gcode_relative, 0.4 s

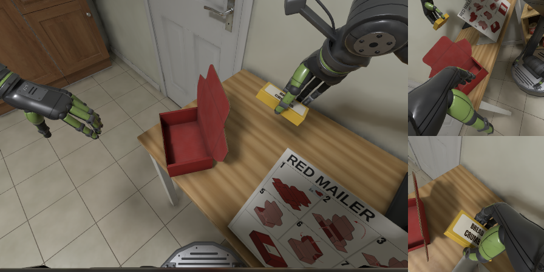R 420 -180 1104, -10 34 -94, 83 -49 -26, 53, tips 16 9 124, 21 77 125, 4 77 125, -13 76 121, -28 75 109. L 380 322 1034, -1 -2 -100, 1 100 -2, 96, tips 16 13 123, 21 -106 124, 4 -106 126, -13 -107 122, -27 -101 104. Base. Head 0 54. Camera 96 0 1419, 58 0 -81, 0 -100 0

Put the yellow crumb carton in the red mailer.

T1 G91 G1 X-29.9 Y87.7 Z13.6 A-1.8 B-1.7 C3.5 S38.8
T2 G91 G1 X-0.1 Y0.7 Z-0.1 A-0.1 B0.0 C0.0 S96.0
